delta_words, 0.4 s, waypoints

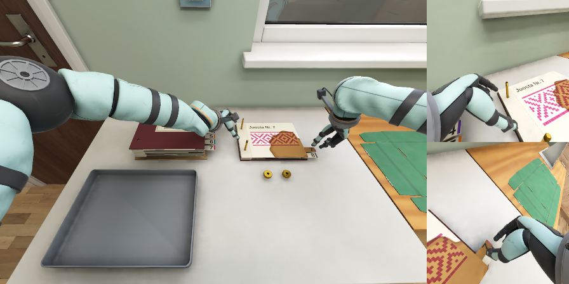R 349 414 341, -38 93 0, 92 38 1, 10, tips 13 24 104, 13 56 105, 5 37 62. L 82 410 411, 62 79 1, 1 0 -100, 48, tips 13 2 105, 12 -81 106, 5 -37 62. Base. Head -2 31. Camera 456, 1 76 65, 100 -1 0

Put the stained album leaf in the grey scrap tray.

R left 1 down 1 away 1 close 1t500500500i499500500m500500500 L left 2 down 2 away 1 tipaway 0 close 1t501500500i500500500m500500500 B500499500
